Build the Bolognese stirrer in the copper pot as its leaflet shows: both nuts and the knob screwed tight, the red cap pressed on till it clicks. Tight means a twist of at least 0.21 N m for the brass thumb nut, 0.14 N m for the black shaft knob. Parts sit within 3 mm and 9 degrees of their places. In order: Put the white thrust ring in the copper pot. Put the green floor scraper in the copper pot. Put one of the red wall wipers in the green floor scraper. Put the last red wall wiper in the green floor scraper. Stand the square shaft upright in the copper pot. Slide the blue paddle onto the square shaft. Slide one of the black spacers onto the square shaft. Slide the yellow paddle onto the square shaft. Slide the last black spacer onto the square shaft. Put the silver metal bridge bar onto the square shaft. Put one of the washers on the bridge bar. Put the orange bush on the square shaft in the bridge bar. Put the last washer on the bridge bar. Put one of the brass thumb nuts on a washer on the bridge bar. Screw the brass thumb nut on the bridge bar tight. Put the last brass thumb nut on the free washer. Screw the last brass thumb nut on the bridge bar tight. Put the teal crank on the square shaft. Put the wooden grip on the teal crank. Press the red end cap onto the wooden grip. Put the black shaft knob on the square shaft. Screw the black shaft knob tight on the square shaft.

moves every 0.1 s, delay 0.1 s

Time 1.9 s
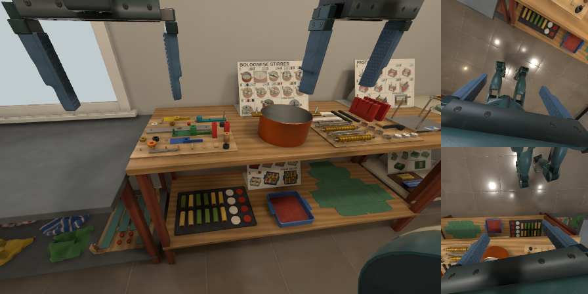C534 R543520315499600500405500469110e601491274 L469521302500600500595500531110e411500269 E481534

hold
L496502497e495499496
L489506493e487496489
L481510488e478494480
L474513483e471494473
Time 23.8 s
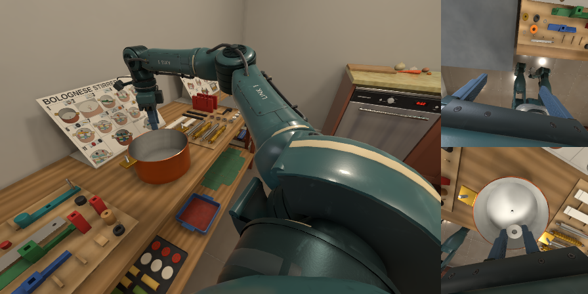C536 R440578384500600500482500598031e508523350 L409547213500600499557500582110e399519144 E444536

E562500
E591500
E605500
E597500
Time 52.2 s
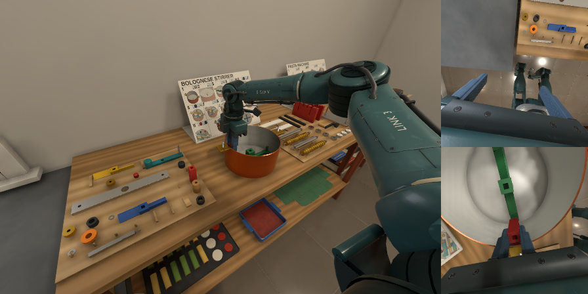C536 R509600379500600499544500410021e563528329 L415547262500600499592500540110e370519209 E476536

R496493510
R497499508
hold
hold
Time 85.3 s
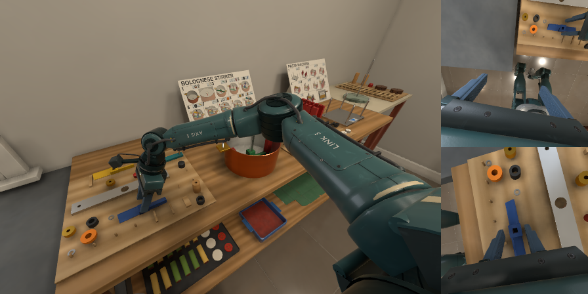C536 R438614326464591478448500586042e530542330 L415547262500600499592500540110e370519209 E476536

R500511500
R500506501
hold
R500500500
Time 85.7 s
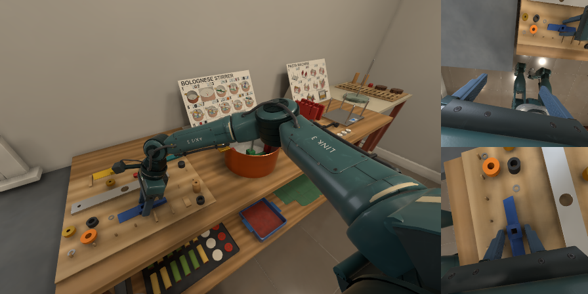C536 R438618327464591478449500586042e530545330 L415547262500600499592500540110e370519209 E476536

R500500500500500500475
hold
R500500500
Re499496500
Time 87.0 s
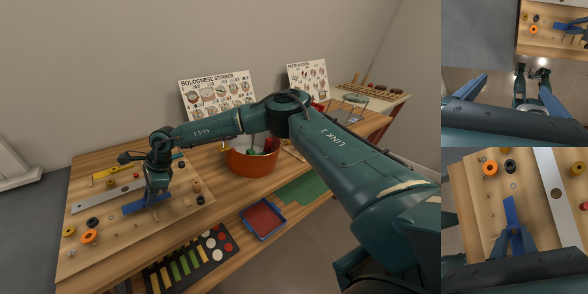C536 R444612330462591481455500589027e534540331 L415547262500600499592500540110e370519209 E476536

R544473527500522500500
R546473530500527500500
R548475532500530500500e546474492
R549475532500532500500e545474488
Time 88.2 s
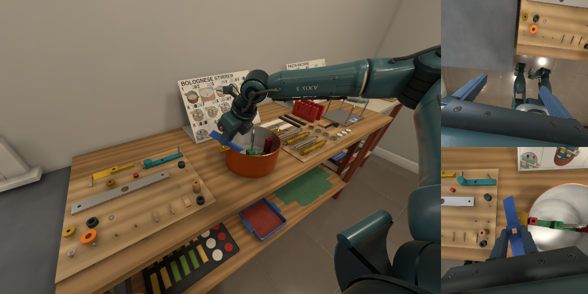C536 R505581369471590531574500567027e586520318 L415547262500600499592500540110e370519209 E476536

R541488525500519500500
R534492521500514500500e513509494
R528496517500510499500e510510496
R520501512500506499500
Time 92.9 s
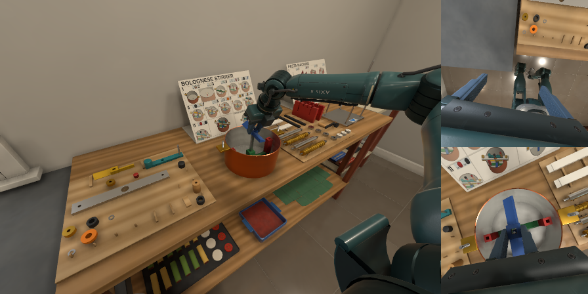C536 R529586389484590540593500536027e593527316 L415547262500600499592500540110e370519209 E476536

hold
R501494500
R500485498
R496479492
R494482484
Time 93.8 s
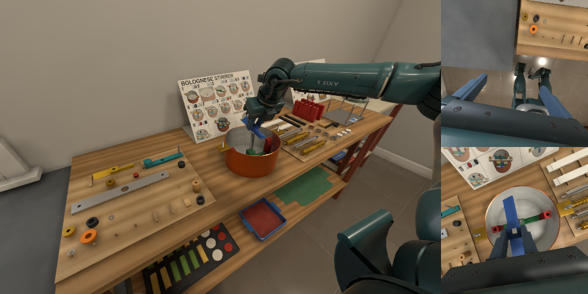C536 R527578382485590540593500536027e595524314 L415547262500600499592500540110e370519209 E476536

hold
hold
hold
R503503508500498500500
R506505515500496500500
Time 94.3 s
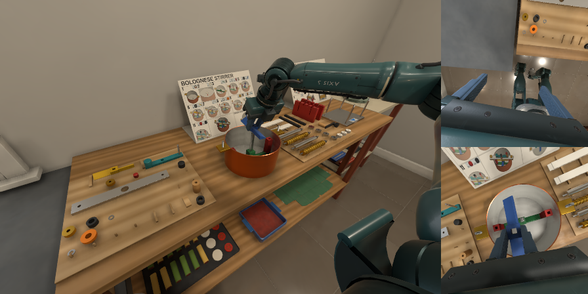C536 R527578381485591540593500536027e595524313 L415547262500600499592500540110e370519209 E476536

R507505518500495500500
R506504515501495500500
R504505509
R502508503
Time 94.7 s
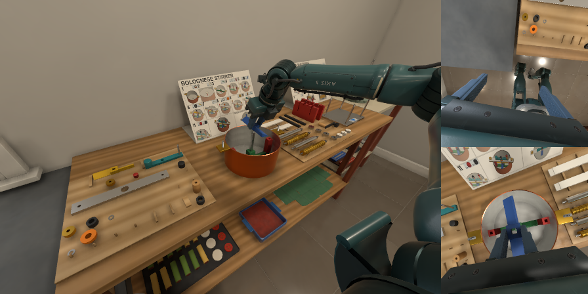C536 R529580388482591539591500542027e594525315 L415547262500600499592500540110e370519209 E476536

R501510501
R500510500
R500508500
R500506500
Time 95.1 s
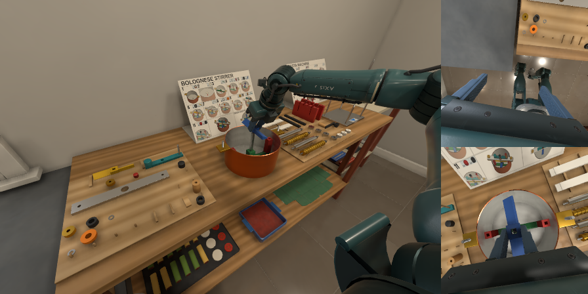C536 R530584389482590539591500542027e594527315 L415547262500600499592500540110e370519209 E476536

R500504500
hold
hold
hold
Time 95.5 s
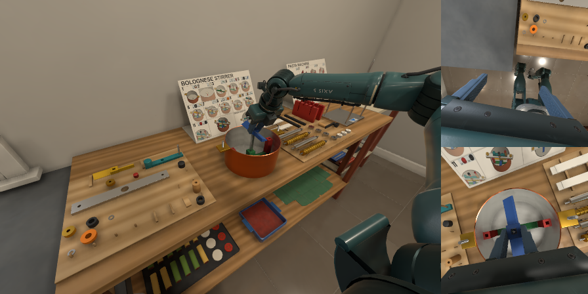C536 R530585389482590539591500542027e594527315 L415547262500600499592500540110e370519209 E476536

R500499499
hold
R500501499
R500503500
R500505500
R500504500
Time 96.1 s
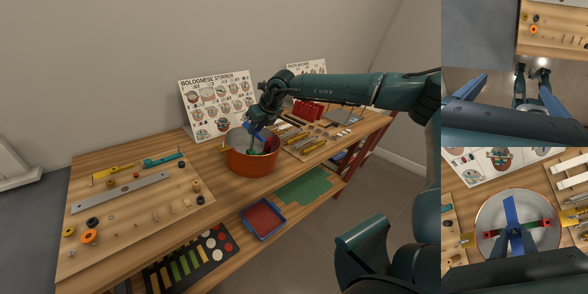C536 R530586388482590539591500542027e594527315 L415547262500600499592500540110e370519209 E476536

hold
R500501500
hold
hold
R500508500
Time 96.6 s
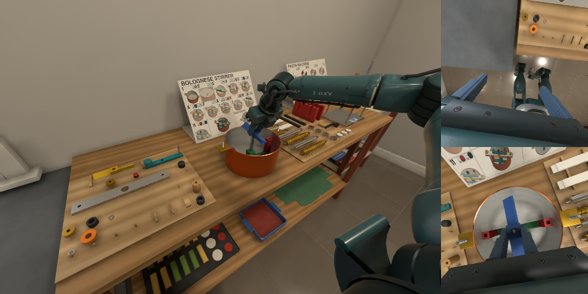C536 R530587388482590539591500542027e594528315 L415547262500600499592500540110e370519209 E476536

R500517500
R500527500
R500532501
R501533501
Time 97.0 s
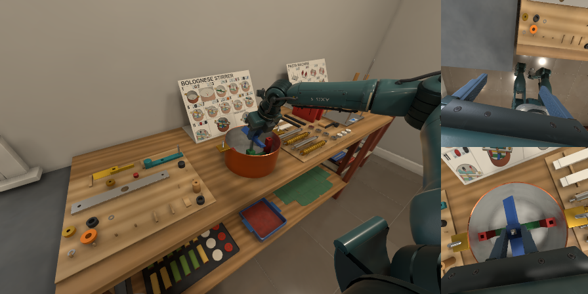C536 R530593388482590539591500542027e594530316 L415547262500600499592500540110e370519209 E476536

R501529500
R500522500
R500515500
R500507500
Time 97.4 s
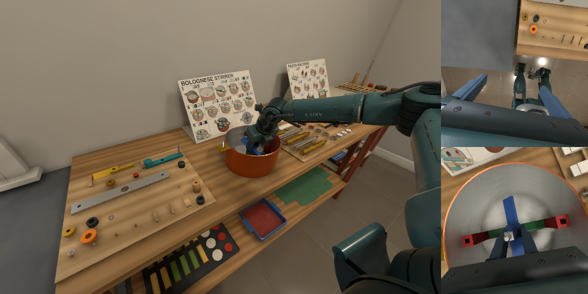C536 R530606388482590539591500542027e592534318 L415547262500600499592500540110e370519209 E476536

hold
hold
hold
hold
R501500501
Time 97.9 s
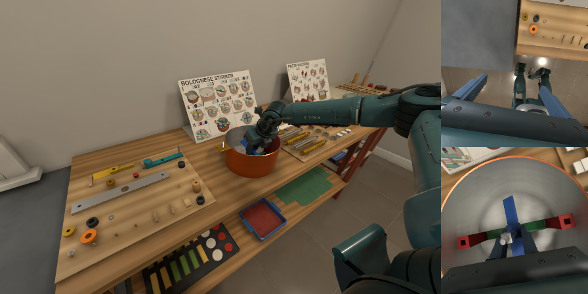C536 R530608388482590539591500542027e592534318 L415547262500600499592500540110e370519209 E476536

hold
hold
hold
R500501500500500500514
R500501500500500500510
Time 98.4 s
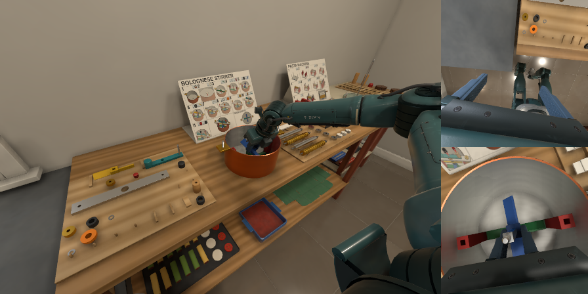C536 R530608389482590539591500542027e592534318 L415547262500600499592500540110e370519209 E476536

hold
hold
hold
hold
R500490500
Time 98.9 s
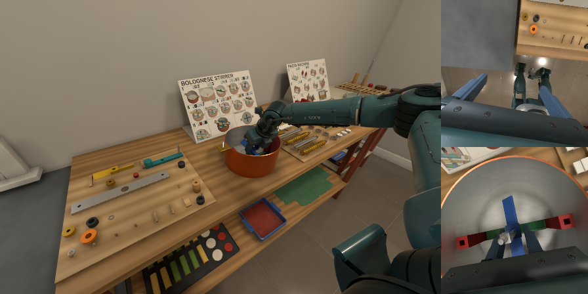C536 R530608389482590539591500542037e592534318 L415547262500600499592500540110e370519209 E476536

R500478500
R500465500
R500457499
R498449498499499500500
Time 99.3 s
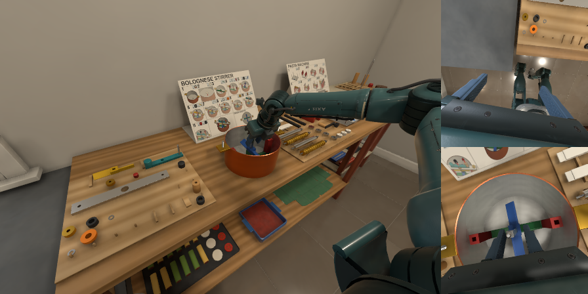C536 R530597389482590539591500542037e593532317 L415547262500600499592500540110e370519209 E476536

R493448493499497499500
R478466477497484498500
R463490459494470496505
R458507452493459494500e488495507
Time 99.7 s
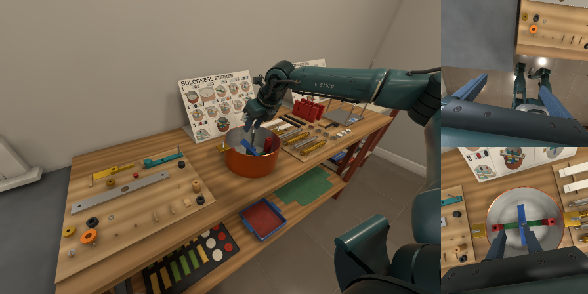C536 R524580382478592533583500556037e594527315 L415547262500600499592500540110e370519209 E476536

R459512452493454493500
R462513455494452492497
R465515457495451491500
R467516460498451490507
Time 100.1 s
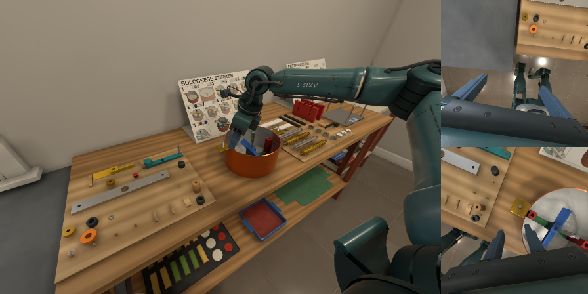C536 R507585362475596509531500595042e588526319 L415547262500600499592500540110e370519209 E476536

R469517461500451490500e465497515
R470519462501452490500e462497514
R470522464502454491500e460500513
R471525467504458492500e462502511
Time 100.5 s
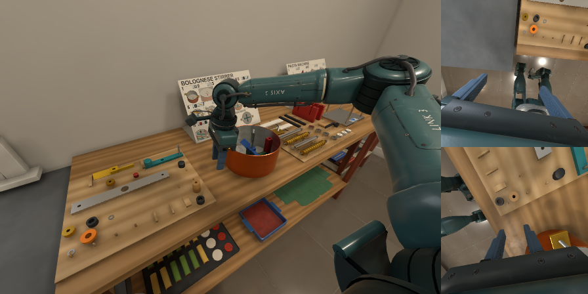C536 R494592346489599496462500592039e573525326 L415547262500600499592500540110e370519209 E476536

R474526471504464494500
R480526477504472496500
R486525484503480497500
R492521491502489499500
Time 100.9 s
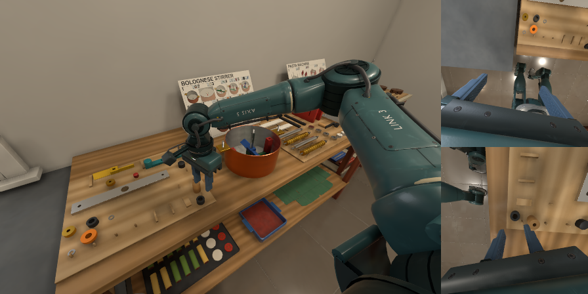C536 R484603335499600499423500564039e558527330 L415547262500600499592500540110e370519209 E476536

R495516496501495500500
R498509499500498500500
R500503500
hold
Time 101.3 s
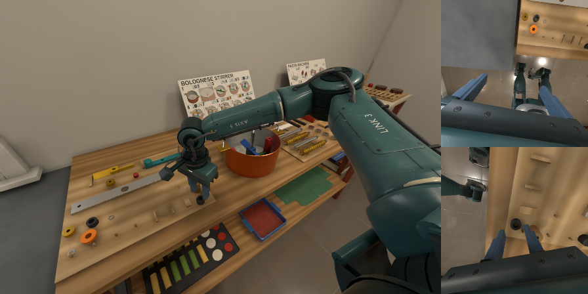C536 R482609333500600500418500557039e554530331 L415547262500600499592500540110e370519209 E476536

hold
R499506501
R499512501
R500517501
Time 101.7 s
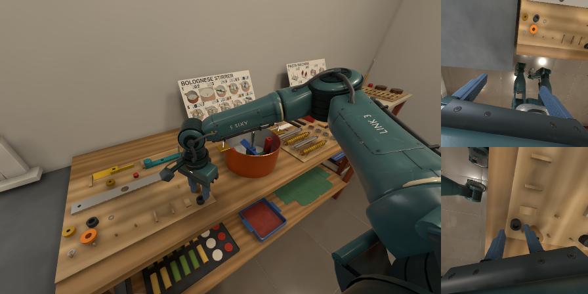C536 R482611333500600500418500557039e554531331 L415547262500600499592500540110e370519209 E476536

R500517501
R500515501
R500510500
R500505500
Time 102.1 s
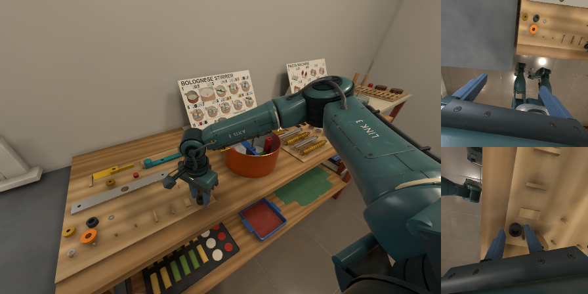C536 R482617333500600500418500557039e553535332 L415547262500600499592500540110e370519209 E476536

hold
hold
R500500500500500500477
hold
hold
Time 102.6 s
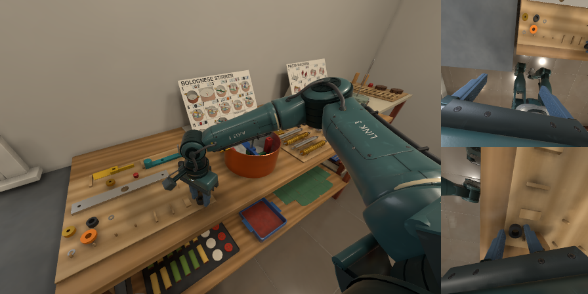C536 R482618333500600500418500557039e552535332 L415547262500600499592500540110e370519209 E476536

hold
hold
hold
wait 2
R501490500500502500500
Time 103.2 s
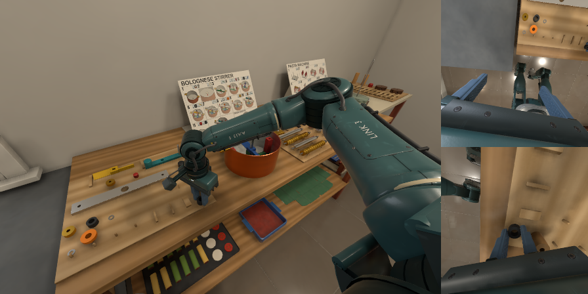C536 R482618333500600500418500557025e552535332 L415547262500600499592500540110e370519209 E476536

R502478502500506500500
R505466506500514500500e510479496
R510459512500523500500
R519456522500534500500
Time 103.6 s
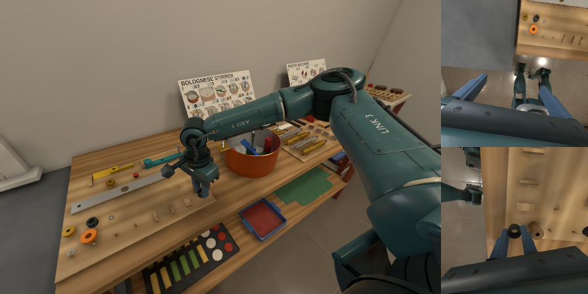C536 R484608335500600500427500569025e555531331 L415547262500600499592500540110e370519209 E476536

R526457530500543500500
R531462535500548500500
R532468537501549500500
R533474538500550499500e519490492
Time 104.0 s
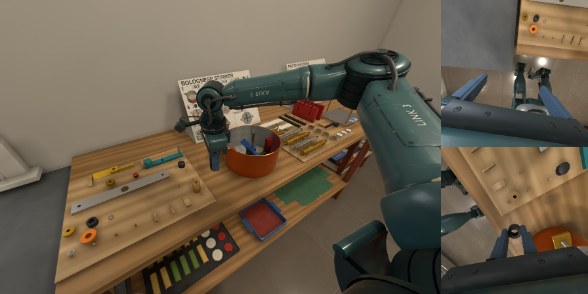C536 R495590348499600500482500598025e565523327 L415547262500600499592500540110e370519209 E476536

R534478539500551499500e515490492
R536481541501550500500e513493494
R538483542501548500500e511496495
R536486541500543500500
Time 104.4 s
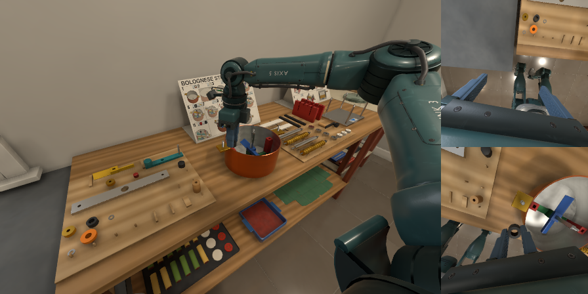C536 R510581365499600500552500585025e573520324 L415547262500600499592500540110e370519209 E476536

R533490538500537499500
R528493533501527499500
R524496527501519499500
R518500520500511500500
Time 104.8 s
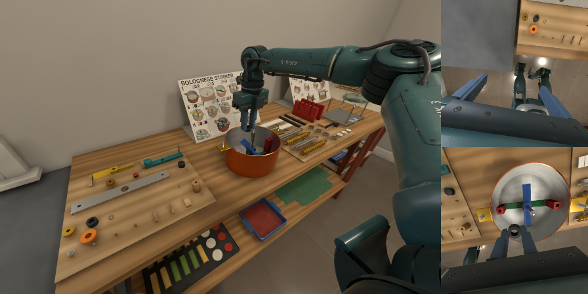C536 R523577380500600500586500551025e574520324 L415547262500600499592500540110e370519209 E476536

R511502513500506500500
R505501507
hold
hold
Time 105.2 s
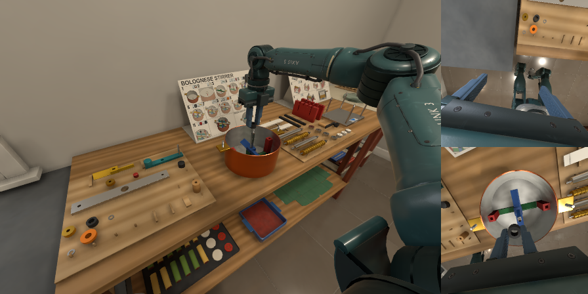C536 R528577385500600500590500543025e573521325 L415547262500600499592500540110e370519209 E476536

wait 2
R503502504
R505505507
R506506509
R504505508
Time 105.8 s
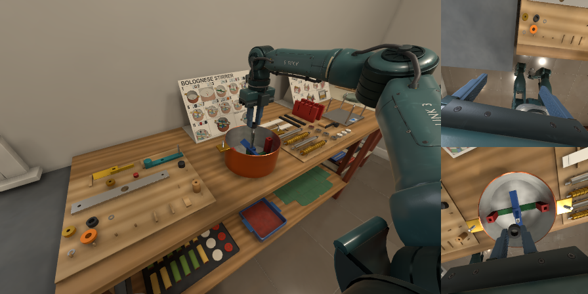C536 R529578387500600500590500543025e572522325 L415547262500600499592500540110e370519209 E476536

R503506505
R501509502
R501512500
R500514500
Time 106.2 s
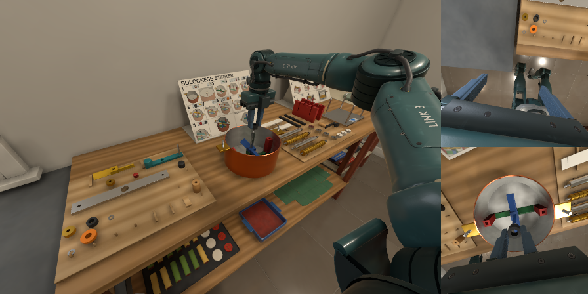C536 R530581389500600500590500543025e571523326 L415547262500600499592500540110e370519209 E476536

R500513500
R500511500
hold
hold
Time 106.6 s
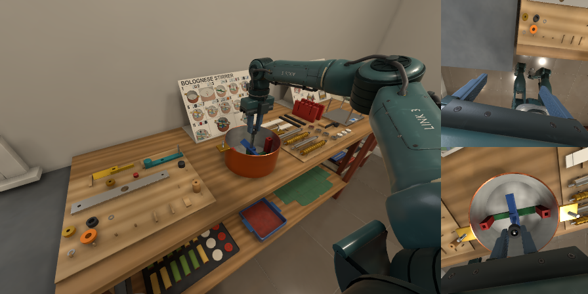C536 R530587389500600500590500543025e572525326 L415547262500600499592500540110e370519209 E476536

hold
hold
R500507500
R500514500
R500523500
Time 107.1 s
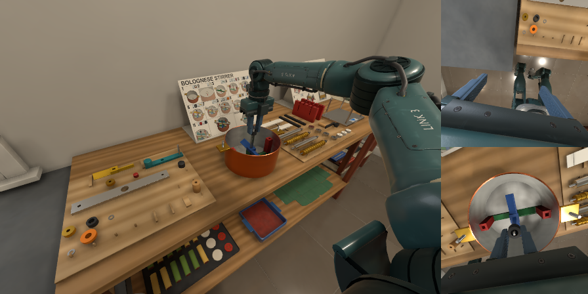C536 R530588389500600500590500543025e572526326 L415547262500600499592500540110e370519209 E476536

R500527501
R500527500
R500524500e498506502
R500519500
